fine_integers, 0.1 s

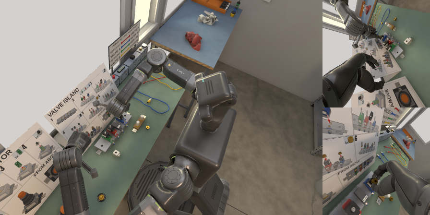R 441 -66 103, 0 0 -100, 30 -95 0, 16, tips 14 31 124, 23 60 124, 6 64 125, -10 43 56, -22 42 51. L 449 239 219, 46 1 -89, -2 100 0, 50, tips 15 -15 124, 24 -79 126, 6 -79 125, -10 -40 66, -22 -39 59. Base. Camera 92 487 1065, 14 -59 -79, -89 -43 17
44136,-6613,10275,-31015,-4728,-17,1626,1392,3081,12387,2340,6033,12428,586,6381,12530,-974,4252,5600,-2178,4161,5099,44897,23936,21860,-306,26625,90,4958,1529,-1468,12385,2421,-7922,12550,584,-7928,12498,-987,-4042,6612,-2152,-3923,5925,0,0,0

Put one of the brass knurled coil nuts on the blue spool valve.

43929,-6704,10429,-29108,-11643,72,1854,1438,2985,12386,2335,6123,12430,583,6475,12487,-982,4269,5572,-2145,4163,5101,44871,23928,21836,-303,26627,102,4948,1534,-1474,12387,2418,-7927,12548,580,-7933,12494,-989,-4044,6594,-2129,-3919,5894,-6,8,0
